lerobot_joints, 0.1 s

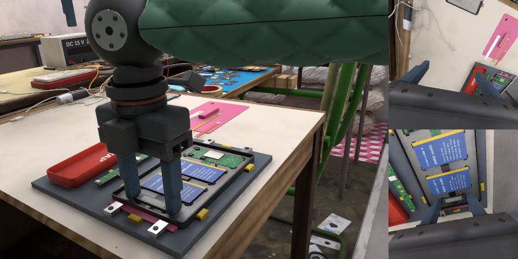R joints 87 24 -91 128 86 -90 110, 509 64 28, 0 0 -100, -11 -99 0, 61. L joints 108 59 -95 98 100 -99 40, 778 399 235, 0 0 -100, 0 -100 0, 110. Torso joints 457. Camera 239 -161 253, 80 46 -37, 48 -88 -6
{"right_j1.pos": 87.3, "right_j2.pos": 24.5, "right_j3.pos": -91.4, "right_j4.pos": 127.6, "right_j5.pos": 86.0, "right_j6.pos": -89.8, "right_j7.pos": 109.7, "right_grip.pos": 55, "left_j1.pos": 107.9, "left_j2.pos": 58.8, "left_j3.pos": -94.5, "left_j4.pos": 98.5, "left_j5.pos": 100.4, "left_j6.pos": -99.0, "left_j7.pos": 40.1, "left_grip.pos": 100, "t1.pos": 457.1}

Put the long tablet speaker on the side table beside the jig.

{"right_j1.pos": 87.4, "right_j2.pos": 24.5, "right_j3.pos": -91.3, "right_j4.pos": 127.6, "right_j5.pos": 86.1, "right_j6.pos": -89.8, "right_j7.pos": 109.6, "right_grip.pos": 43, "left_j1.pos": 107.9, "left_j2.pos": 58.8, "left_j3.pos": -94.5, "left_j4.pos": 98.5, "left_j5.pos": 100.4, "left_j6.pos": -99.0, "left_j7.pos": 40.1, "left_grip.pos": 100, "t1.pos": 457.0}
